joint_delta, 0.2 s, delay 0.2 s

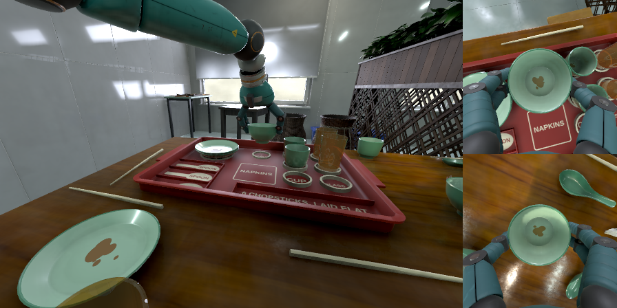R joints 76 98 -66 75 107 -61 75, 534 -577 826, 25 4 -97, 17 -98 1, 83, tips 0 -52 145, 12 48 146, -12 47 147. L joints 113 21 -81 49 -100 56 -63, 708 -94 844, 43 -26 -86, -51 -86 1, 81, tips 0 51 146, 12 -50 147, -12 -46 147. Torso joints 392. Base. Head 0 21. Camera 190 0 956, 94 0 -35, 0 -100 0

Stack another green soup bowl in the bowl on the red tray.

R500501500501500500500485t500515500i500484499m500486499 L471487488486485470500485t500485499i500513500m500510500 B500500500 E500500
